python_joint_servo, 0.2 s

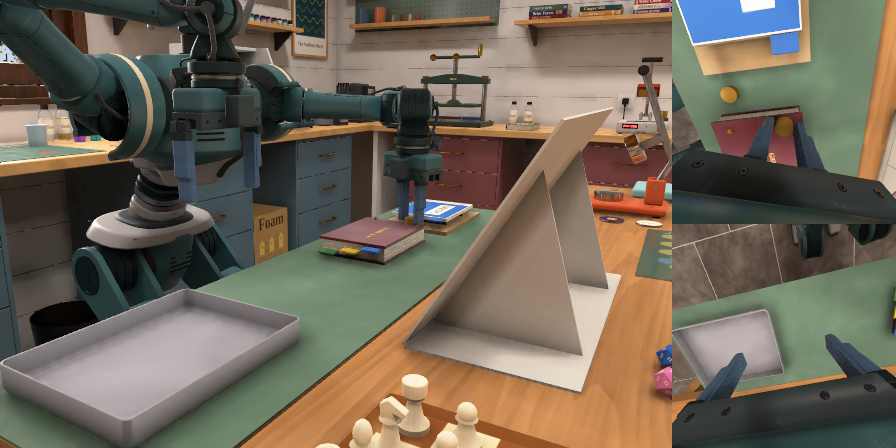R joints -22 126 26 109 121 -79 31, 402 -338 169, 0 0 -100, 0 100 0, 110. L joints 87 30 -85 94 87 -94 -47, 478 110 52, 0 1 -100, 93 -36 0, 29. Torso joints 259. Base. Camera 890 -880 291, -49 84 -23, 86 51 1
right.servo_j([-0.390, 2.195, 0.454, 1.896, 2.115, -1.385, 0.538])
right.gripper.move(0.110)
left.servo_j([1.520, 0.529, -1.485, 1.649, 1.523, -1.640, -0.819])
left.gripper.move(0.029)
torso.move(0.259)
base.move(0.000, 0.000, 0.000)

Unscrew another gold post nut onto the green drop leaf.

right.servo_j([-0.389, 2.195, 0.454, 1.897, 2.115, -1.385, 0.538])
left.servo_j([1.515, 0.532, -1.477, 1.654, 1.518, -1.641, -1.324])
